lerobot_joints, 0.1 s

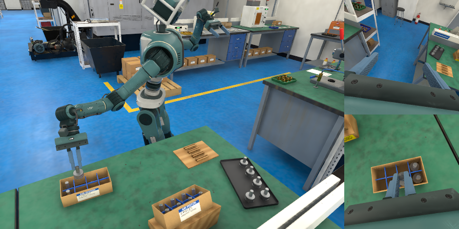R joints -45 18 114 76 -118 82 -45, -190 -722 123, 30 -51 -81, -85 -53 2, 13. L joints 61 57 -7 132 -91 88 22, 398 200 487, 68 -55 -48, -64 -76 -4, 110. Torso joints 486. Base. Camera 212 -1292 726, -7 86 -51, 99 10 4
{"right_j1.pos": -45.5, "right_j2.pos": 17.5, "right_j3.pos": 114.3, "right_j4.pos": 76.0, "right_j5.pos": -118.3, "right_j6.pos": 82.0, "right_j7.pos": -45.3, "right_grip.pos": 12, "left_j1.pos": 60.5, "left_j2.pos": 56.8, "left_j3.pos": -6.9, "left_j4.pos": 132.3, "left_j5.pos": -91.3, "left_j6.pos": 87.9, "left_j7.pos": 21.7, "left_grip.pos": 100, "t1.pos": 486.1, "forward.pos": 0.0, "left.pos": 0.0, "turn_left.pos": 0.0}

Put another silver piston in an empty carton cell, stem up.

{"right_j1.pos": -45.2, "right_j2.pos": 17.4, "right_j3.pos": 114.0, "right_j4.pos": 75.3, "right_j5.pos": -118.3, "right_j6.pos": 81.3, "right_j7.pos": -46.0, "right_grip.pos": 0, "left_j1.pos": 60.6, "left_j2.pos": 56.8, "left_j3.pos": -6.9, "left_j4.pos": 132.3, "left_j5.pos": -91.3, "left_j6.pos": 87.9, "left_j7.pos": 21.7, "left_grip.pos": 100, "t1.pos": 486.1, "forward.pos": -0.1, "left.pos": 0.0, "turn_left.pos": 0.0}
